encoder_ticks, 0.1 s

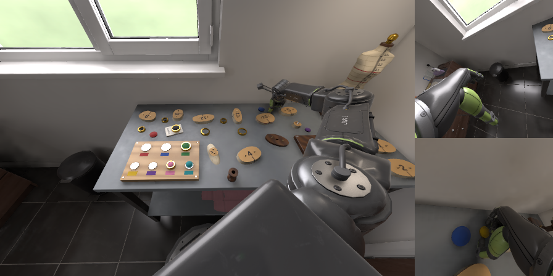R joints 76 78 -99 56 -115 47 -115, 417 -746 -4, 0 0 -100, 36 -93 0, 22, tips 16 21 107, 17 73 107, 7 43 74, -10 40 66, -22 39 59. L joints 114 76 -70 99 88 -98 22, 423 417 362, 0 0 -100, -100 0 0, 96, tips 15 12 123, 21 -106 124, 4 -106 125, -13 -107 122, -28 -104 102. Torso joints 317. Base. Head -35 49. Camera 84 -45 522, 53 -37 -76, -57 -82 0
2908,2938,923,2688,744,2584,739,22,16,21,107,17,73,107,7,43,74,-10,40,66,-22,39,59,3348,2918,1250,3176,3053,934,2300,96,15,12,123,21,-106,124,4,-106,125,-13,-107,122,-28,-104,102,317,0,0,2048,1650,2609

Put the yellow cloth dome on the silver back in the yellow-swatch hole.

2906,2937,922,2686,746,2583,737,15,17,26,107,17,69,108,7,44,74,-10,40,66,-21,39,59,3349,2917,1250,3176,3052,933,2300,96,15,12,123,21,-106,124,4,-106,125,-13,-107,122,-28,-104,102,317,0,0,2048,1650,2609
